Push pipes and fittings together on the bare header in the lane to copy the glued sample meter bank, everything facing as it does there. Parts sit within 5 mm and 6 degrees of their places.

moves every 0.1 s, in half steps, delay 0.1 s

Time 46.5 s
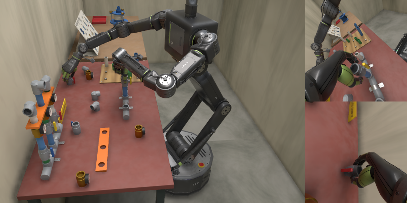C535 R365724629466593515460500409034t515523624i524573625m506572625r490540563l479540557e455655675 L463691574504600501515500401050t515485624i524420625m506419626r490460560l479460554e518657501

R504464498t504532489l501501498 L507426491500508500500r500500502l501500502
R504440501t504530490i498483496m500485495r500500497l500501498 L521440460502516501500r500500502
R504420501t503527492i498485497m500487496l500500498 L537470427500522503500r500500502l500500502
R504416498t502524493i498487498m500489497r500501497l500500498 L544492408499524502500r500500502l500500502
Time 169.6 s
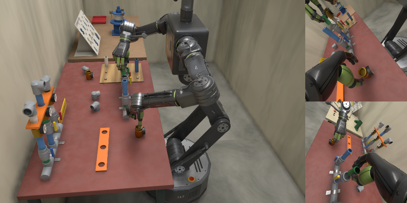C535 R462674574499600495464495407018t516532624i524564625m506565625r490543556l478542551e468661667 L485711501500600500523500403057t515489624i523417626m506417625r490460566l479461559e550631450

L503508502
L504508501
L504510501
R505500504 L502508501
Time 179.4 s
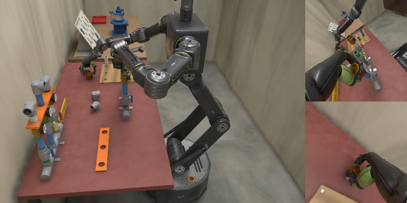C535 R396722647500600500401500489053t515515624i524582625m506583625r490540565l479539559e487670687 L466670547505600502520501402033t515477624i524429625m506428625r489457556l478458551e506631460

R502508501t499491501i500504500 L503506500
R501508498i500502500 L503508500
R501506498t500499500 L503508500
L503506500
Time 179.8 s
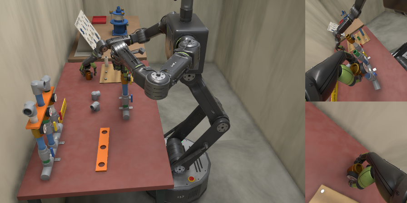C535 R396725647500600500401500489058t515510625i524583625m506583625r490540566l478539560e487671686 L466672547505600502520501402033t515477624i524429625m506428625r489457556l478458551e507632460

L503506500
L503496500t502480495
hold
hold
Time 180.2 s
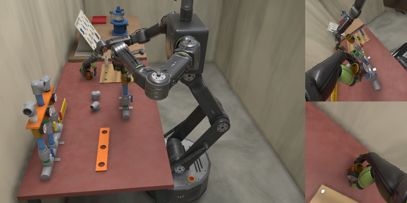C535 R396725647500600500401500489057t515511625i524583625m506583625r490540566l478539560e487671686 L466672547505600502520501402033t515477624i524429625m506428624r489457556l478458551e507632460

hold
hold
hold
R502498501t500502500i500499500m500499500 L502500501t501488498i499506499m500506499
R499498502t500509499i500496500m500496500r500500499l501500499 Lt500498500i500501500m500501500
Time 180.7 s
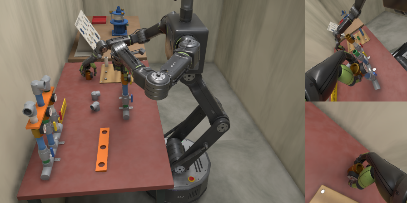C535 R396725647500600500401500489057t515511625i524583625m506583625r490540566l478539560e487671686 L466672547505600502520501402033t515477624i524429625m506428624r489457556l478458551e507632460

Rt500505500i500497500m500498500r500501500l501500500 Lt500502500i500498500m500498500
Rt501516498i499491499m500492499r500500498l500500498 Lt500501500i500499500m500499500
Rt500502500i500498500m500499500r500500501l500500501 L501498498t500502500i500497500m500497500
R500496500t501512498i500495499m500495499r500500499l500500499 L503496500t500500499i500499500m500499500
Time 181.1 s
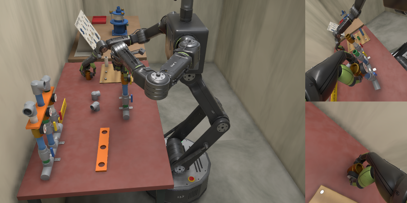C535 R395725647500600500401500489046t515518624i523578625m506579625r490540565l479539559e487671686 L466672547505600502520501402038t515479624i524427625m506426625r489457556l478458551e507632460

R500494500t502524494i499488498m500489497r500500497l500500498 L503496500t500506500i500496500m500495500r500501502l500501502
R503490500t503535489i499482497m499483496r500500497l501500497 L503494500t500507500i500495500m500495500r500501504l500501504
R503478500t502531490i498484497m499484496r500500497 L503484500t500509500i500492500m500493500l500501503
R503462500t502530491i498483497m500483496r500500497l501501498 L503468500500498500500t500506500r500501506l501501505
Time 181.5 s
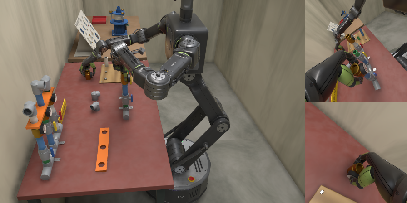C535 R395724647500600500401500489043t516520624i524577625m506578625r490540563l479539557e486671686 L466671547505600502520501402048t515485624i524422625m506421625r490458559l478459554e507632460

R505434497t502526493i498485498m500485497l500500498 L501442496500494500500r500500504l501501504
R512408491t501522495i499488499m501488498r500500497l500500498 L497428488500486500500t500505500i500495500m500496500l501500503
R523396477t501517496i499491499m500491498r500501497l500500498 L489452459499476502500r500500502l500500502
R534400466t500513498i499493499m501493498l500501498 L479490426499468502500
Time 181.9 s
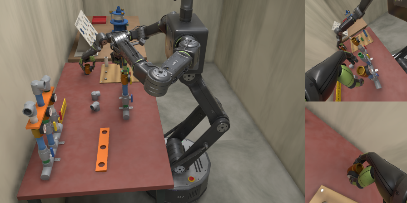C535 R397709645500600500401500489043t515520624i524577626m506578625r490540559l479540554e486667688 L465659545505600502527501404060t515491624i524416625m506416625r490459563l478460558e507628459

R546406454t500509499i499495499m500495499r500501498l500501498 L475516409499462502500r500500502
R552414447500500500500t500507499i499496499m500496499l500501498 L473528408500462500500r500500501
R558422442t500507499r499501499 L473534411499462502500r500501501l501501501
R562430437t500510499l500501499e479482491 L475538415499462502500
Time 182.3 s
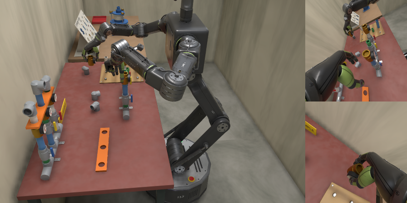C535 R406690635499600500401499489045t515518624i524577625m506578625r490541557l478541552e484662690 L460663526504600503553501415064t515493624i524414625m506414625r490459565l478460559e521629453

R566436435t500513498i499494500m501494499r499501499 L477540419497464500500r500501501
R569442432t501516497i499493499m501492498r500501499 L476544420497464500500
R570446430t501516497i499492499 L476548423499462502500
R571450429500500500500 L476552423499462502500
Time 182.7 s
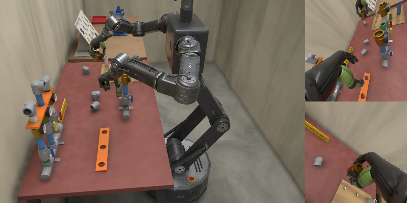C535 R420677621499600500401499489044t515519624i524577625m506578625r490542556l478542551e479659687 L454673508502600503574500433064t515493624i524414625m506414625r490460566l479461560e533630451

R573454425t501515497m500492498e456484456 L478558427496464502500
R573458425e450458456 L479562433496464502500
R573462425t501514497i499493499e447438454 L481566440499462502500
R576464425498500499500m500493498e448428447 L483572444499462502500
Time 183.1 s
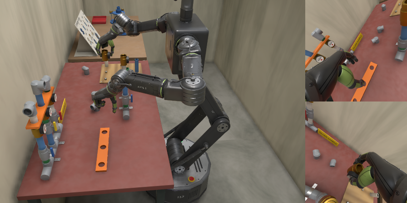C535 R436668605498600500401498490044t515519624i524577625m506578625r490543556l478542551e470655678 L449687492501600502590500456064t515493624i524414625m506414625r490460566l479461560e539631450

R576466425t501513498e451422436 L487578449497462500500
R576468425e454418429 L488582457497462500500
R578472426t501515497e461414416 L489584469497464500500
R575480429e471414414 L493586479497466500500
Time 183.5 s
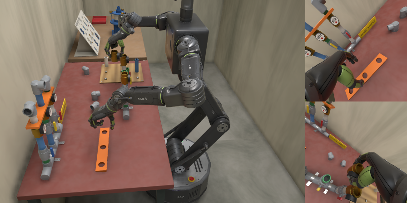C535 R452661588498600499401498490044t515518624i524577625m506578625r490543556l478542551e460638664 L446704481501600502599499484064t515493624i524414625m506414625r490460566l479461560e538634450

R564492441500500500500e482424425 L497578488499468502500
R548506454e492442438 L498562496499474502500
R528516477e499466466 L500542500497482500500
R509518495e501486493 L500524503497488500500e485506503
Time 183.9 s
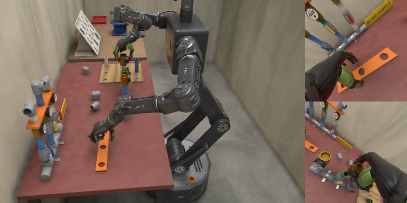C535 R464661575498600499401497490044t515519624i524577625m506578625r490543556l478542551e456622647 L445720477501600501600499505064t515493624i524414625m506414625r490460566l479461560e533639451

R502512504e500496503 L502510504
hold
L502498501
hold
